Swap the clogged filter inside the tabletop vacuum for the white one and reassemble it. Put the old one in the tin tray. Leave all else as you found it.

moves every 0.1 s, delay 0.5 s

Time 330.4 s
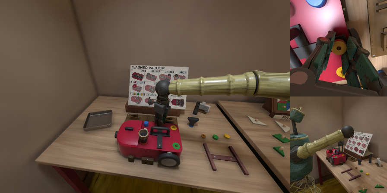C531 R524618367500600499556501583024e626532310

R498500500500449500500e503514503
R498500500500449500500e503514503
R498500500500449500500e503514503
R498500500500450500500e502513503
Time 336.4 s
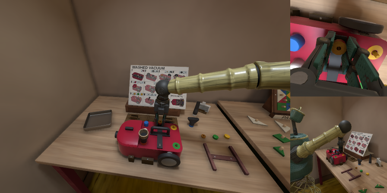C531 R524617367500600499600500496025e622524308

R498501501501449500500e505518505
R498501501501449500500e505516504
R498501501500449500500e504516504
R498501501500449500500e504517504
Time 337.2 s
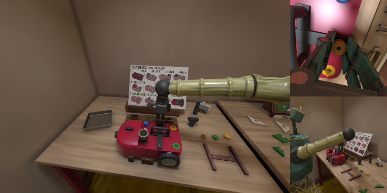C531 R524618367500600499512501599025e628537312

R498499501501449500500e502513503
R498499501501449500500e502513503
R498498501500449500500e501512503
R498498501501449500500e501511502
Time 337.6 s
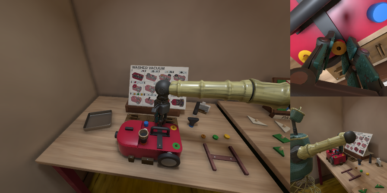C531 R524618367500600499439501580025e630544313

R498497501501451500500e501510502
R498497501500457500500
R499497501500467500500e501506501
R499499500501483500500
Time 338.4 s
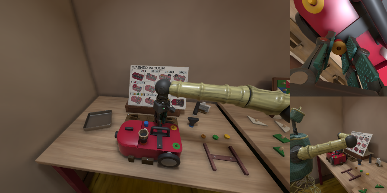C531 R524617368500600500417500444025e632555315

R516490500500508500500
R531491500500514500500e522496481
R544495500500520500500e529498474
R551499501500523500500e532500470
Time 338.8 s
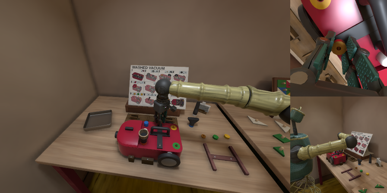C531 R524616368500600500420500441025e632555315

R552501501500523499500e532502469
R551506500500523499500e529504470
R549511500500524500500e526506471
R545520501500525500500e523510474
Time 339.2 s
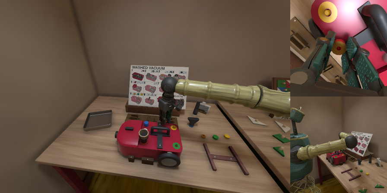C531 R534614368500600500411500454025e637553310

R539529501500524499500e518513480
R531538501500524499500e515518485
R526543500500524500500e513519487
R524546500500523500500e511520489
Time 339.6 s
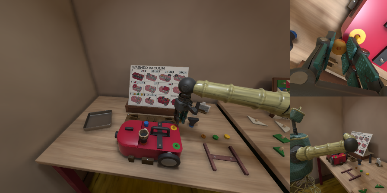C531 R559616368500600500400500493025e654555293

R523543500500522500500e509521491
R518536500500517500500e507518493
R511527500501511500500
R505518500501506499500
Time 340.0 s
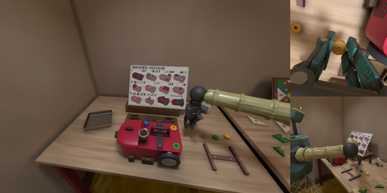C531 R574632368500600499405500530025e661563286

R501511500
R499505500500500500500
hold
hold
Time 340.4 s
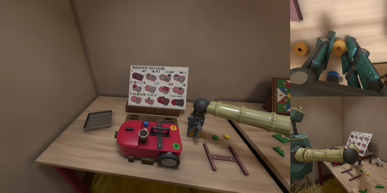C531 R582648368500600499415500553025e663570283

R500500500
hold
hold
hold
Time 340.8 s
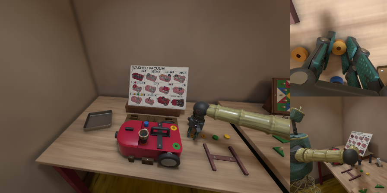C531 R583652368500600500417500556025e664572283

R499500500500500500513
hold
hold
hold
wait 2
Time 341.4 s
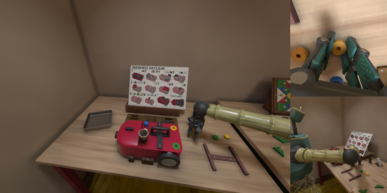C531 R583652368500600500417500556025e664571283

R500490500
R498479499500501500500
R490469497500507500500e498487501
R483463495500513500500e496484503
R479461494500515500500e494481505
R477461492500516500500e492479506
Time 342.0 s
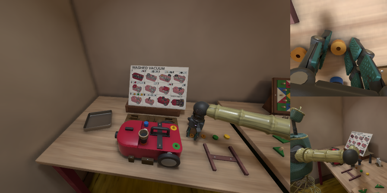C531 R582652368500600500417500556038e664572283

R476462492500517500500e491478507
R476464492499517500500e490479508
R474466492499517500500e489479509
R470469491500517500500e487478510
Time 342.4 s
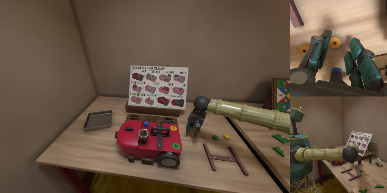C531 R578637366500600500425500566038e662564283

R467472490500518500500e485479512
R465474489499518501500e484480513
R464477489500517501500e482481514
R463480488500516500500
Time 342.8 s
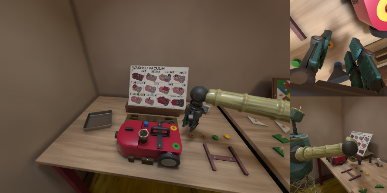C531 R569623363500600500442500581038e659556286

R462487487499517500500
R460493487500517501500e477484517
R458498487500517501500e476488519
R459501487500516500500e474488520
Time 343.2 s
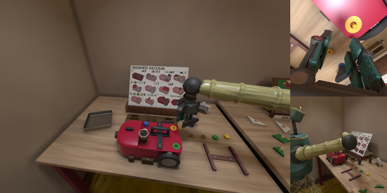C531 R555610359500600500466500594038e653547291

R465501489500514500500
R474501491500510501500
R487501495500505501500
hold
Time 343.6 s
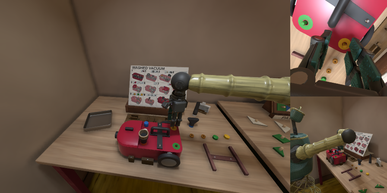C531 R536604353500600500494500600038e641537300

hold
hold
R499508501
R500517502e500511505
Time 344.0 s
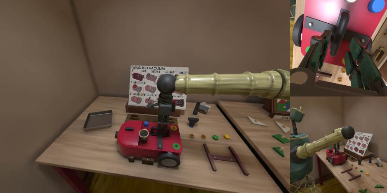C531 R523604349500600500512500599038e634533305

R500521502499499500500e501514506
R500519501e501511505
R500511500
R499504499
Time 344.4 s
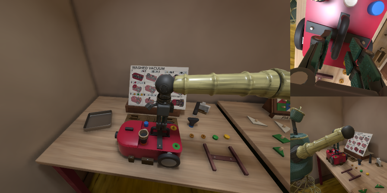C531 R522604349500600500513500599038e633533305

hold
hold
R500500500500500500472
hold
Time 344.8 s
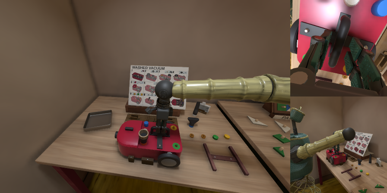C531 R522612349500600499512501599038e633537307

hold
hold
hold
hold
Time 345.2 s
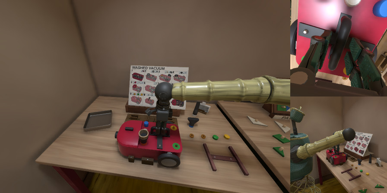C531 R522613349500600499512501599038e633537308

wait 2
R500488500
R500476500e499489495
R499465500e500485493
R501459500e500482490
R508461504e505484487
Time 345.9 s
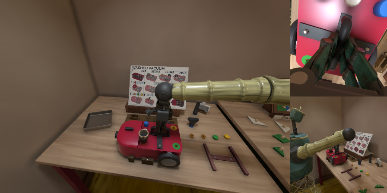C531 R522613349500600499512501599016e633537308

R518467509e509490486
R532483515e518501484
R542497520500501500500e524510483
R548503522e525514482
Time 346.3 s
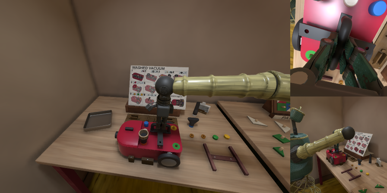C531 R522604349500600499512501599016e633533306

R548504522e523513482
R547505521e521513483
R547504522e519512485
R547504522e517511486
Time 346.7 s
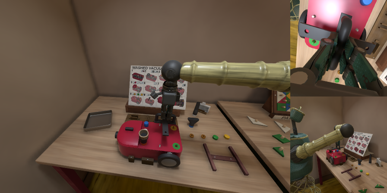C531 R530591353500600499512501599016e637529299

R547504522e515510486
R547504522e513511488
R547504522e511510490
R547504522e510508490
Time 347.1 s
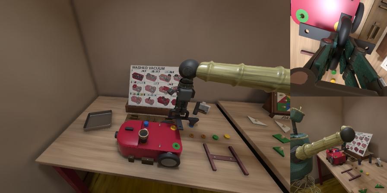C531 R551592363499600499513501599016e648535291

R546504522e508508492
R546504522e507509494
R547504522e506509496
R547504523e505507496
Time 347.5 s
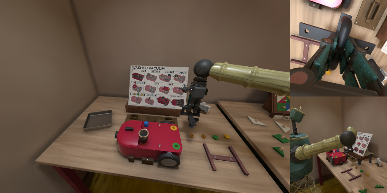C531 R572594372499600499513501599016e655541285

R546503522e503506499
R547503522e502508501
R546506522501501499500
R539519519
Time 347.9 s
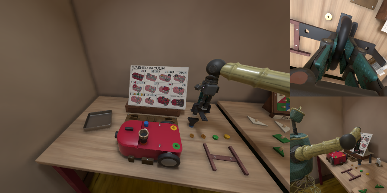C531 R593596382499600499513501599016e659545282

R529531515
R517542509e503520504
R507547505e504523503
R502545502e503520503
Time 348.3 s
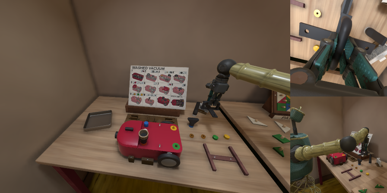C531 R617599393499600499513501599016e660549281

R500541501e502517503
R498538500e502517502
R498536500e502516501
R499533500e501514502
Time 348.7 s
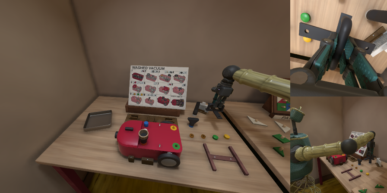C531 R628611398499600499514501599016e661554282

R499528500e500511503
R499520500e500509502
R499512499
R499505499
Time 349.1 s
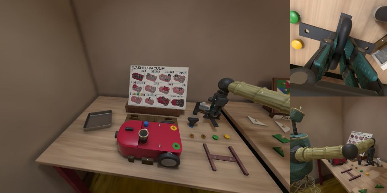C531 R629632398500600499514501599016e662564284

hold
R499500500
hold
R500500500500500500515
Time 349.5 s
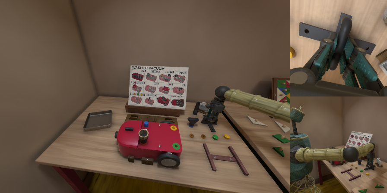C531 R629642398500600499514501599016e662568284

hold
hold
hold
hold
hold
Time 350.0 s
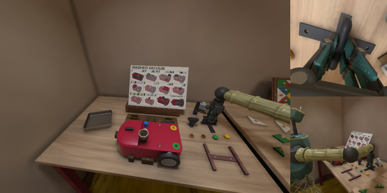C531 R629644398500600499514501599016e662568284

hold
R499488500
R497476499500501500507
R487469495500504500500e500486497
R475468491500508500500e500487497
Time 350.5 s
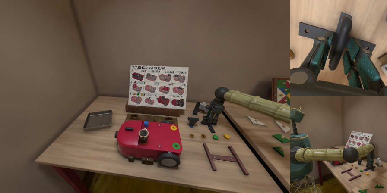C531 R629644398499600499514501599031e662568284

R463475487500513500500e499487498
R455482484499516500500e497488501
R451485482499517500500e495488504
R450487482500517500500e495488504
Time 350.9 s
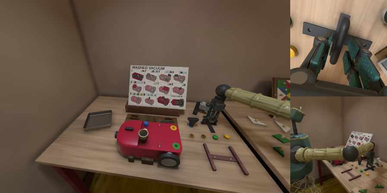C531 R627635397499600500516500599038e662564284

R450488482500517500500e493487506
R451488482500517501500e492487507
R451488482500517501500e491487508
R450487482499517501500e489488511
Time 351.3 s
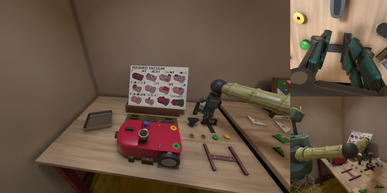C531 R608626391500600500538500592038e661559284

R450487482499517501500e487488513
R450487483500518501500e485484513
R451487483500517501500e484485514
R450487482499517501500e481484516
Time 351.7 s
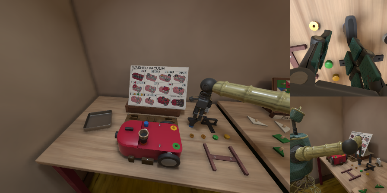C531 R590622384500600500558500581038e659554285

R451488482499517500500e480483516
R451488482500517500500e478484517
R450487482500517501500
R451487482500517501500
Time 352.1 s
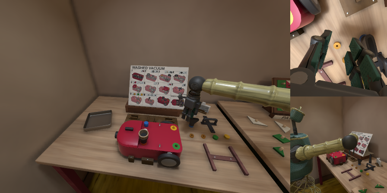C531 R568616376500600500578500563038e653548291

R451487482500517501500e472480516
R451488482499517501500e471483517
R452488483499517501500e469481516
R451487482500517501500e466479515
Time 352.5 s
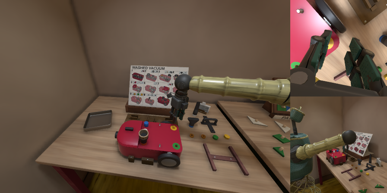C531 R543610367500600500592500538038e642538300

R450488481500517500500e464479514
R452492483500517500500e464481513
R465508488500512501500e473492512
R480524493500507501500e484504512
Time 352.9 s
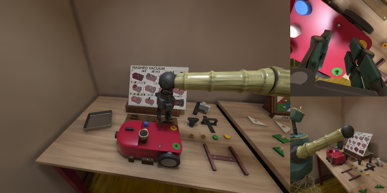C531 R524605360500600500599500516038e632531305

R493530497e493511511
R499526500e500511507
R500514500e501506503
Re501503501
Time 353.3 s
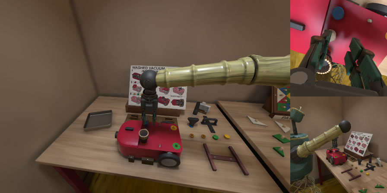C531 R504601353500600500600500491038e616522312

hold
hold
R500506500
R500512500
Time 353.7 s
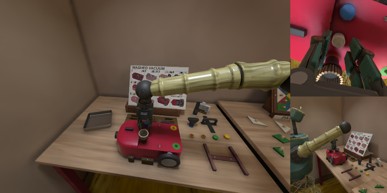C531 R500613352500600500599500487038e611524316

R500514501
R500512501e499507504
R500507500500500499500
hold
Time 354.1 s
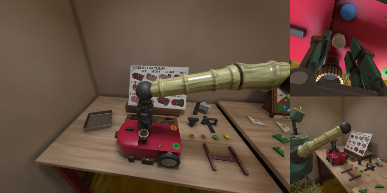C531 R500613352499600500599501487038e611525316

R500500500500500500500
R500500500500500500479
hold
hold
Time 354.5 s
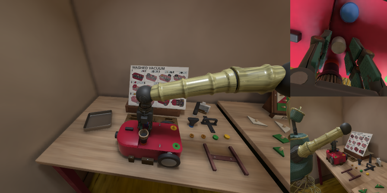C531 R501619352500600500599500487038e611527318

hold
hold
hold
R500493500
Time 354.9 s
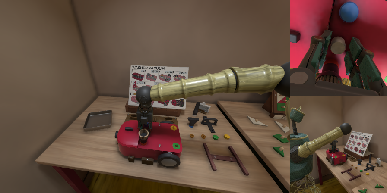C531 R501619352500600500599500487032e610527318

R500486500
R500481499e502493496
R501480499e503494495
R510480498e510493490
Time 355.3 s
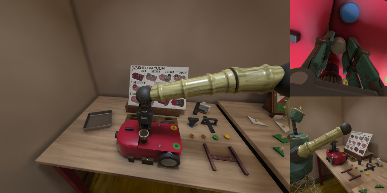C531 R501619352500600500599500487027e611527318

R522481496e520493484
R537487493e533497477
R548495490e542502472
R553500490499501500500e544505469
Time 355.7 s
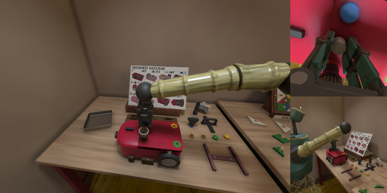C531 R501613352500600500599500487027e611526317

R553501490e543506466
R553501490e541508465
R553501489e540510464
R553502489e538511462
